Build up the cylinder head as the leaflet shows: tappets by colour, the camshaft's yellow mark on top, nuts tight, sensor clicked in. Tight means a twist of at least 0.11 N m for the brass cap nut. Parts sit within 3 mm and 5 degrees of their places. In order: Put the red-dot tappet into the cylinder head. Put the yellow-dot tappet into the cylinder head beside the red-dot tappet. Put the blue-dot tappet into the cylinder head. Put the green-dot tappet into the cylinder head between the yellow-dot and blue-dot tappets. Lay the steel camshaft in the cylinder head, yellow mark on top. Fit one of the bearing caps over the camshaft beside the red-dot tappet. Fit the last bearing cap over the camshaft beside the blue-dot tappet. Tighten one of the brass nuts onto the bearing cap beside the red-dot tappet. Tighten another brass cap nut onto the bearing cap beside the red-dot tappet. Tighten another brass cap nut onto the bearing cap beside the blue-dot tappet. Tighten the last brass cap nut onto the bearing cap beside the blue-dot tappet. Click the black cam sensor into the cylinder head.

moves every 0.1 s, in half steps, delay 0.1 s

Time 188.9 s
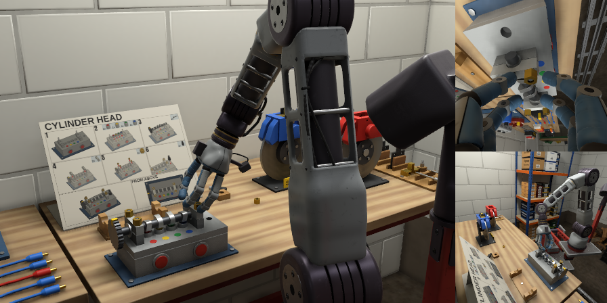C518 R482613508457587478547501412031t519475646i518523646m482521646r482479647e531507447

R506500494501380498500t500502500
R508500498501380498500
R510500499500380500500
R509500500498380499500
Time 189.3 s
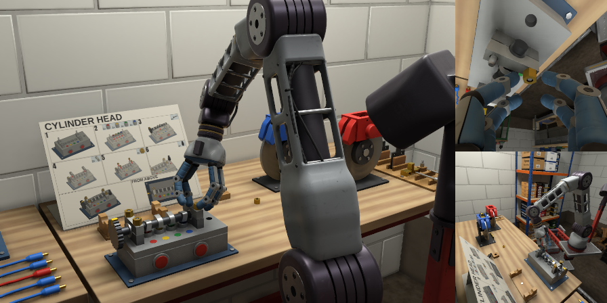C518 R485612506489588454597500476028t519478646i518522646m482521647r482478647e523513459

R508500502500380500500
R507500504501380498500
R507498504500382500500
R504500505500382500500
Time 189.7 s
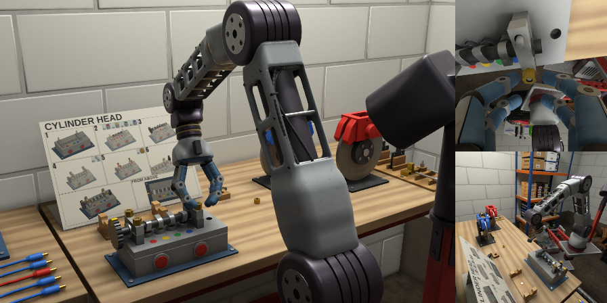C518 R488612507527588460583500556028t519478646i518522646m482522647r482478647e514515458

R505500507500380500500
R502500508503380499500
R500500509501380498500
R498498508500380500500
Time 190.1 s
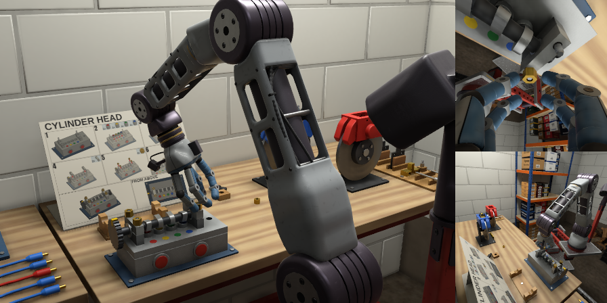C518 R489612510548587494514499599028t519478646i518522646m482522647r482478647e513511448

R498500508500380500500
R496498507502382501500
R494500506502384501500
R494498503500400500500
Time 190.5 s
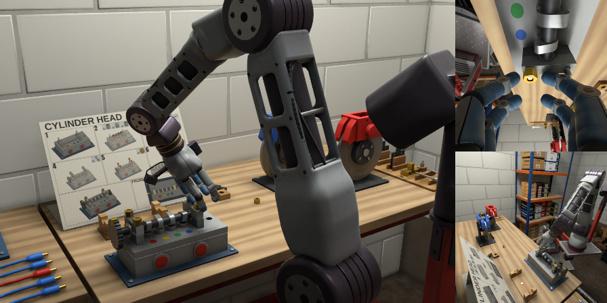C518 R488612513538587531436500577028t519478646i518522646m482522647r482478647e522505434

R496500503500422500500
R496500503500454500500
hold
hold
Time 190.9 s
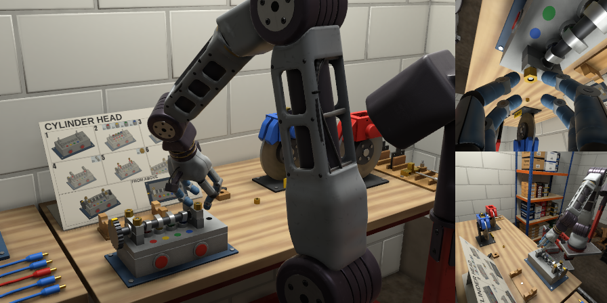C518 R486612514520587545408500539028t519478646i518522646m482522647r482478647e528504429

hold
R501502498499498502500t500503500i500497500m500497500r500504500
R499502497499494502500t500505500i500495500m500495500r500505500
Rm500495500r500505500
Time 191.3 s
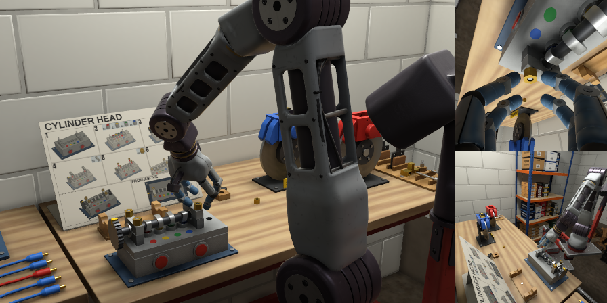C518 R486612514518587545407500538023t519481646i518520646m482519647r482481647e529503428

Rt500505500i500495500m500495500r500505500
Rt500505500i500495500m500495500r500505500
Rt500505500i500495500m500495500r500505500
Rt500499500i500498500m500495500r500505500
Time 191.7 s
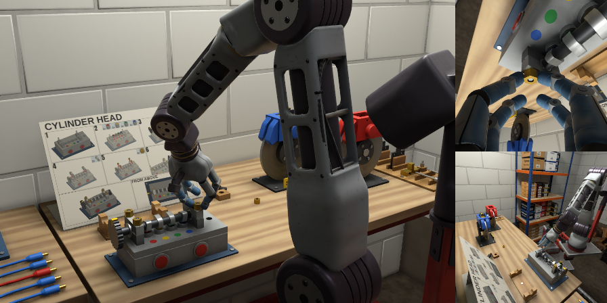C518 R486612513518588545407500537014t519485647i518515647m482513647r482487647e529503428

Ri500501500m500495500r500505500
Rm500495500r500506500
Rm500495500r500506500
Rt500501500i500499500m500497500r500503500
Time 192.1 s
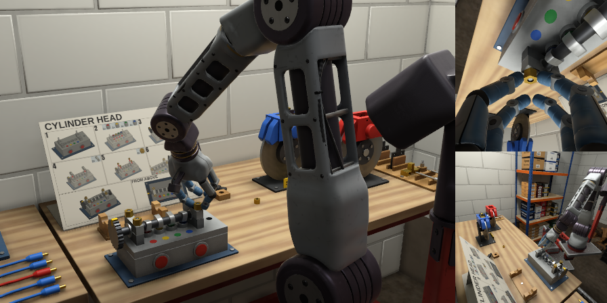C518 R486612513518588545407500537017t519483647i518516647m482508647r482493647e529503428

R500502500500504500500t500514495i500481492m500483491r500517491
R503502499500528500500t500522490i500469485m500472483r500528482
R505502498500556500500t500517492i500476488m500478487r500522486
R506500497498588499500i500475488r500522487
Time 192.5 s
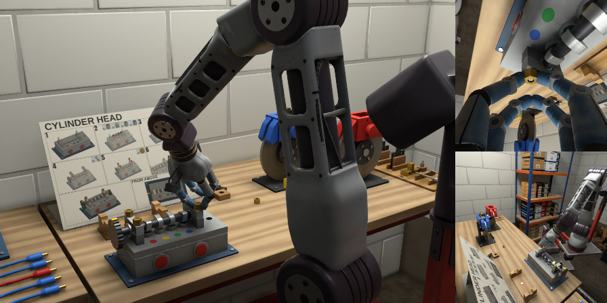C518 R487612513525588541415499553011t519487646i518514646m482506646r482495646e526504431

R507502495498608499500t500518491i500473486m500475485r500524485
R506502494499620497500t500521489i500468482m500471481r500529481
R505502491499622497500t500525487i500464479m500467477r500533477
R503502490498622499500t500527484i500461475m500464473r500536473
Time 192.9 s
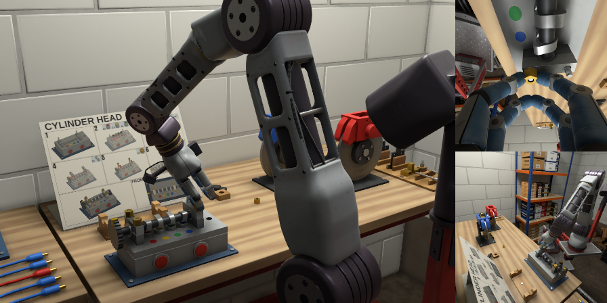C518 R488612511547587511479500598011t519487646i518513646m482505645r482496646e515509444

R502502492500620500500t500530482i500457471m500461469r500539469
R500502491500620500500t500532480i500455468m500458466r500542465
R498502492498620499500
R498502492497622501500
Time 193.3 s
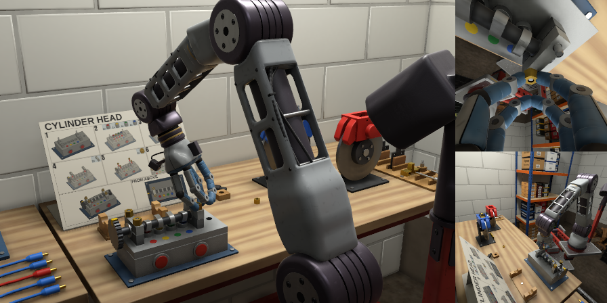C518 R488613508539588472558500581010t519487646i518513646m482505645r482496645e512515456

R497502494500622500500
R496500495500622500500
R493500496500622500500
R495500497499622502500
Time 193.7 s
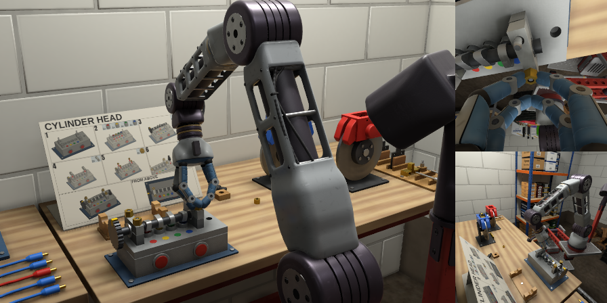C518 R486613506505588452599500511010t519487646i518513646m482505645r482496645e519515460

R494500499499622502500
R493502501500622500500
R494500503500618500500
R495500504500604500500
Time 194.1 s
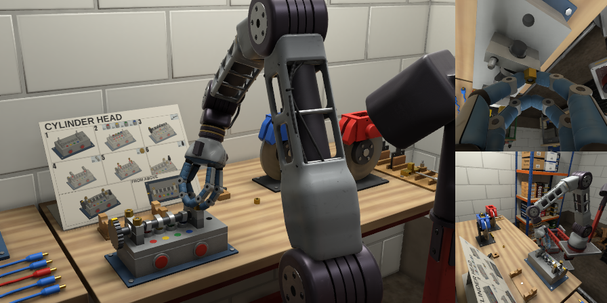C518 R483613507468588464575500434010t517487646i518513645m482505645r482496645e529509452

R498500503500582500500
R499500502502550501500
hold
Rt503534478i500457470m500459466
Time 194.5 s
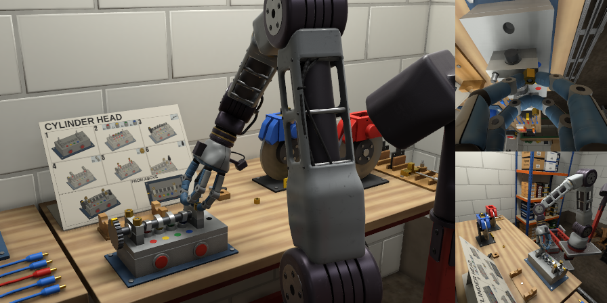C518 R482613508456587478545500411010t516486646i518512645m482505645r482496645e532507445

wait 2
Rt501519491i500475488m500476486r500524485
Rt499500500i500499500m500499500r500501500
Rt500499500i500500501m500501500r500499500
Ri500501500
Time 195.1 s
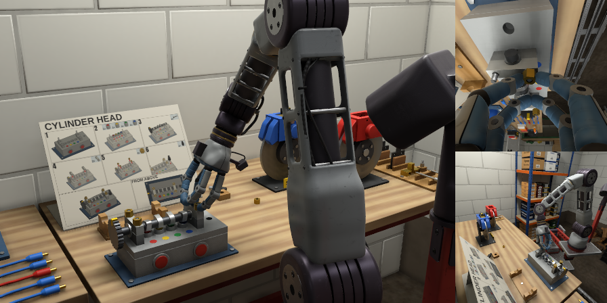C518 R482613508456587479545501411015t516484647i518514646m482507646r482494646e532507445

Rt501500499m500500499
Rt500500499i500500499r500500499
Rt500496500i500503500m500504500r500496500
Rt501492499i500509500m500512500r500488500
Rt502492500i500510501m500513501r500486501
Rt502497500i500506501m500510501
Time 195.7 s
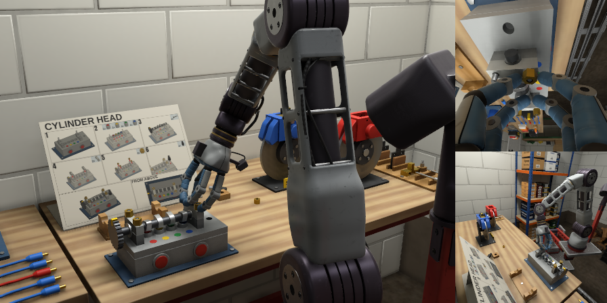C518 R482613508456587479545501410027t517477646i518520646m482514646r482486646e532506444

Rt501501501i500501501
Ri500498500
R502488501
R503466504t500502500m500501500
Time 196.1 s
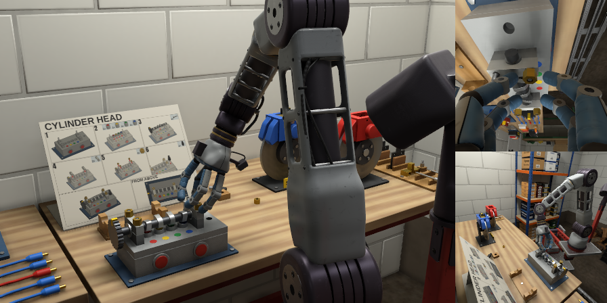C518 R482612508456587479545501410031t518476647i518523647m482521646r482479647e533506444

R515452527500484500500
R536454563500458500500
R552470593498434499500
R558486598498418499500
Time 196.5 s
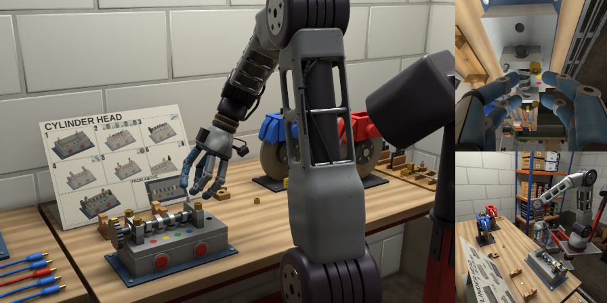C518 R487604516461588472560501420029t518478647i518522647m482522646r482478647e532510453

R556498593500412500500
R553502586500410500500
R550502583501412498500
R548502579501412498500
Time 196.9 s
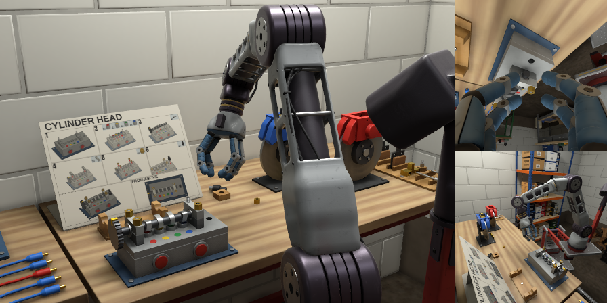C518 R499603534485587454595500468029t518478647i518522647m482522646r482478647e528522476

R547500576500412500500
R545502575500410500500
R545502575501410498500
R545502575503410499500
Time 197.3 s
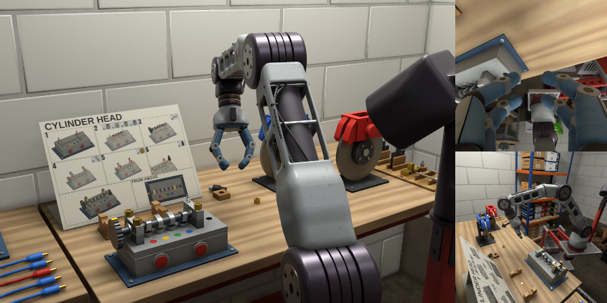C518 R509603549514587453596500529029t518478647i518522647m482522646r482478647e523534489

R546500578503412499500
R545500580501410498500
R546504583501410498500
R545508584501410498500
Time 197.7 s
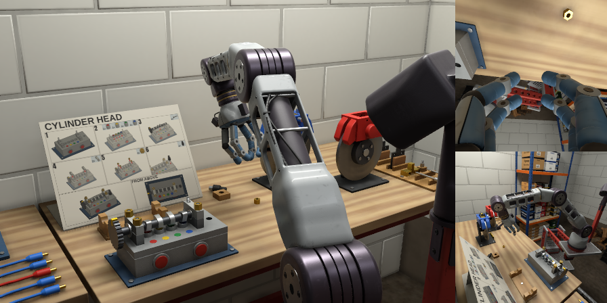C518 R519603566538587470561500579029t518478647i518522647m482522646r482478647e520540494

R543528579502412501500
R536558570502410501500
R525588550503414499500
R511608526503420499500
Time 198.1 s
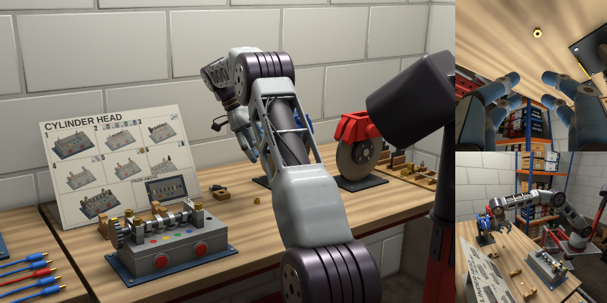C518 R528611582548587497505501600029t518478647i518522647m482522646r482478647e521539493

R502606508502440501500
R498584499502468501500
R498552499
R499524497501498503500
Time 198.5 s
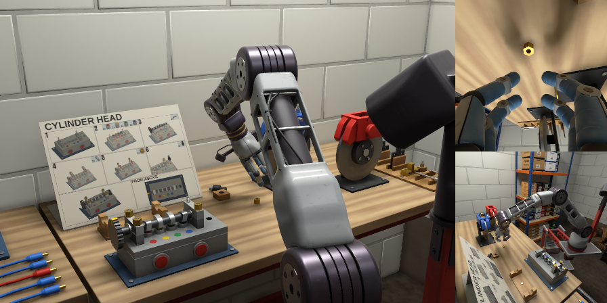C518 R529629585547587514471500596029t518478647i518522647m482522646r482478647e522538492

hold
hold
hold
R499520497500502500500
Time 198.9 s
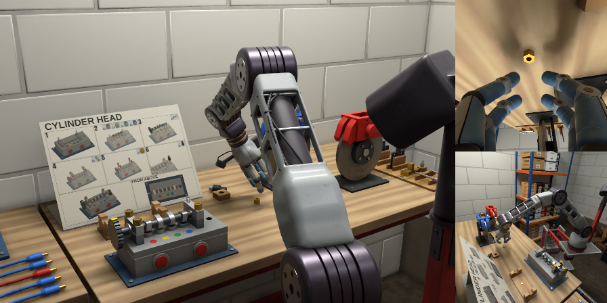C518 R529631585546588514470500595029t518478647i518522647m482522646r482478647e522537492

R497542496
R497554496500502500500
R499546497t500503500i500498500m500499500r500502500
R500530500t500506500i500495500m500495500r500505500
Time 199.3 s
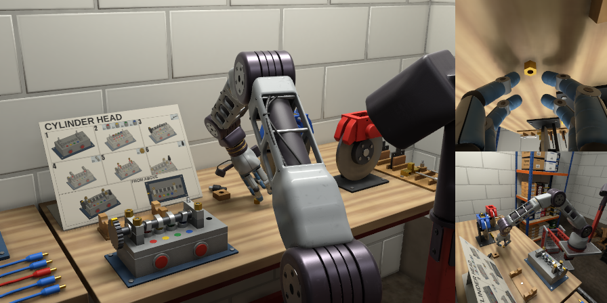C518 R528640584546587514471500596027t518479647i518522646m482522646r482479647e521541494

Rt500506500r500505500
Rt500505500i500495500m500495500r500505500
Rt500502500i500498500m500498500r500501500
Rt500509497i500489496m500489496r500511496
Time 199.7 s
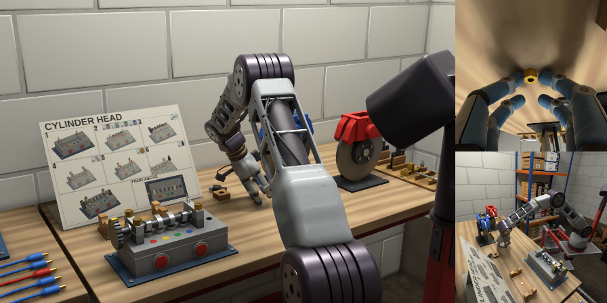C518 R528641584546588514471500596017t518484647i518517647m482516646r482484647e521541495

R500498500t500516493i500479491m500479491r500521490
R500478500i500481492m500482493r500519492
R500450500500496500500t500507497i500490496m500498499r500503499
R499414502500478500500t500504498i500494498m500503501r500498501
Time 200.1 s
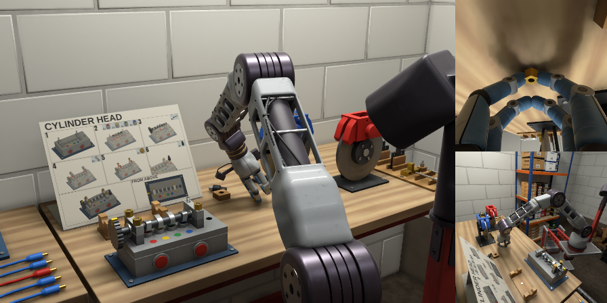C518 R528637584546588514471500596012t518487646i518515646m482506643r482494643e521539493

R499390502500458500500t500503499i500495499m500504502r500497502
R496374500503438499500i500495499
R490376494501426498500t500505498i500493498m500500501r500499500
R474394472501418498500m500498499r500501499
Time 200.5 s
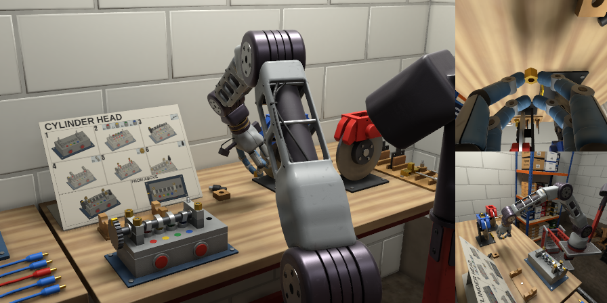C518 R527613584538587531437500577013t518486646i518515646m482510645r482492644e525525479

R456420451500416500500t500507498i500491497m500497499r500503499
R443452430500414500500
R435480423500414500500i500490496m500497499r500503499
R433496419500414500500i500491497m500499500r500501500
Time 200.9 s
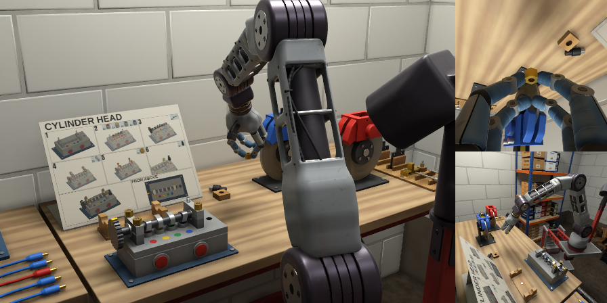C518 R516602572514587547404500528013t518487647i518515646m482508644r482494644e530512458

R436498421500418500500t500504499i500494498m500502501r500498501
R440498423500420500500t500503499i500496499m500503501r500497501
R441500426500422500500t500502499i500497499m500504501r500496501
R439502425500424500500i500498499m500504501r500496501
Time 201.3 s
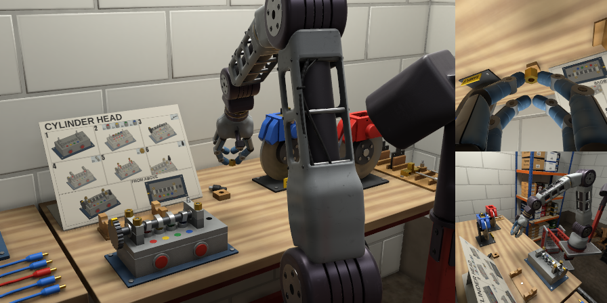C518 R502602557487587547404500472014t518486647i518516646m482510645r482491645e533506444

R438502422500424500500r500497501
R433502415498424499500m500502501
R428502407498422499500t500504498i500494498m500498499r500502499
R425502404498426499500t500506498i500491497m500495498r500505498
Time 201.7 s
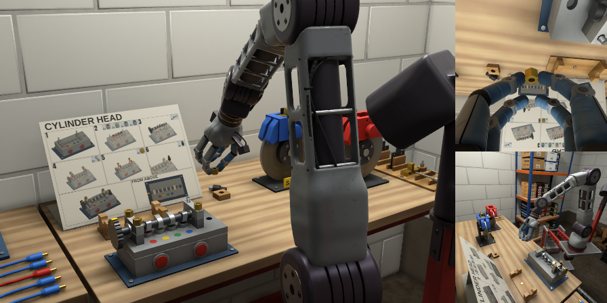C518 R488602539466587534431501428014t518486646i518516646m482513646r482489645e535504437

R426504406499434502500i500490497r500505498
R439512420497450501500t500507498i500488496m500494498r500506498
R458520444497468501500i500490497m500497499r500503499
R477520471498484499500t500505498i500493497m500500501r500500501
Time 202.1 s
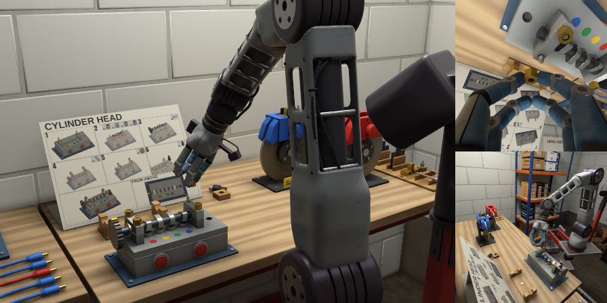C518 R476604523456587520461501408013t518486647i518515646m482508644r482494643e534504433

Rt500503498i500495498m500503501r500497501
Rt500503499i500496499m500503501
R500500500499500502500t500503499i500497499m500504501r500496501
hold
